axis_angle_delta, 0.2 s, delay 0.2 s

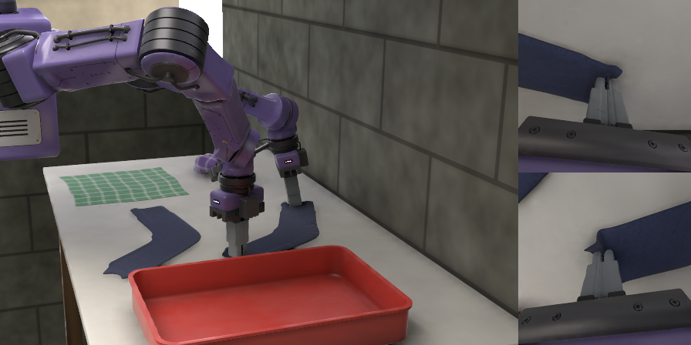R 440 -229 17, 0 0 -100, 93 36 0, 3. L 658 23 19, 20 -5 -98, 25 97 0, 3. Base. Camera 38 -1510 550, 32 91 -27, 95 -33 1

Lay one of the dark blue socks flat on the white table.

right position: -1.2 0.3 7.9; rotation: 0.37 0.75 0.56 0.8; gripper: 0.5
left position: -2.4 -1.0 7.8; rotation: -0.20 0.97 -0.15 0.5; gripper: 0.0
base: 0.0 0.0 0.0
